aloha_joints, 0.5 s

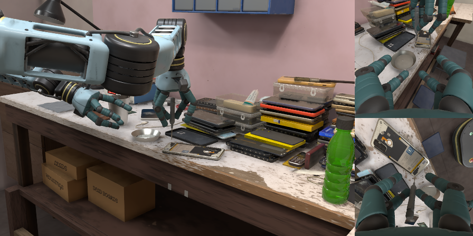R joints 76 37 -71 77 -104 91 63, 582 -206 796, 11 6 -99, -90 44 -7, 44, tips 19 -30 131, 19 30 131, -19 10 129, -19 -14 131. L joints 61 37 -86 108 -154 25 -48, 514 -62 778, 52 -74 -42, -82 -57 0, 87, tips 19 52 131, 19 -51 131, -19 -18 131, -19 18 131. Torso joints 541. Camera -100 -897 1070, 68 68 -27, 71 -71 1
[1.060, 0.648, -1.501, 1.885, -2.692, 0.434, -0.835, 0.77, 0.019, 0.052, 0.131, 0.019, -0.051, 0.131, -0.019, -0.018, 0.131, -0.019, 0.018, 0.131, 1.327, 0.651, -1.236, 1.353, -1.819, 1.582, 1.103, 0.39, 0.019, -0.030, 0.131, 0.019, 0.030, 0.131, -0.019, 0.010, 0.129, -0.019, -0.014, 0.131, 0.541]

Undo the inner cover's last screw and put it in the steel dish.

[1.060, 0.648, -1.502, 1.884, -2.692, 0.434, -0.836, 0.77, 0.019, 0.051, 0.131, 0.019, -0.051, 0.131, -0.019, -0.018, 0.130, -0.019, 0.018, 0.130, 1.314, 0.519, -1.219, 1.328, -1.966, 1.706, 2.372, 0.39, 0.019, -0.030, 0.131, 0.019, 0.030, 0.131, -0.019, -0.005, 0.122, -0.019, 0.004, 0.123, 0.541]
